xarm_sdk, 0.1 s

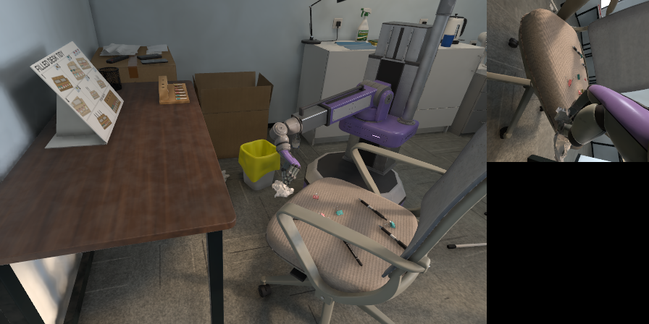R 713 -8 500, 55 14 -82, -20 98 4, 0, tips 17 37 123, 18 55 121, 2 49 124, -12 48 120, -28 50 106. Base. Camera 1574 589 1229, -60 -61 -52, -72 69 3
arm.set_servo_cartesian([712.9, -7.6, 500.2, 177.5, 34.4, -169.9])
arm.set_gripper_position(0)
arm.move_thumb(16.9, 36.9, 122.5)
arm.move_index(18.1, 54.5, 120.7)
arm.move_middle(2.0, 49.0, 123.9)
arm.move_ring(-12.1, 47.5, 119.8)
arm.move_little(-27.7, 50.1, 106.0)
base.move(0.0, 0.0, 0.0)

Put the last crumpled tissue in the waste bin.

arm.set_servo_cartesian([680.4, -56.4, 489.1, 177.6, 32.9, -177.3])
arm.move_thumb(18.4, 62.4, 110.2)
arm.move_index(19.7, 39.3, 114.4)
arm.move_middle(4.3, 41.1, 120.0)
arm.move_ring(-12.1, 48.4, 119.8)
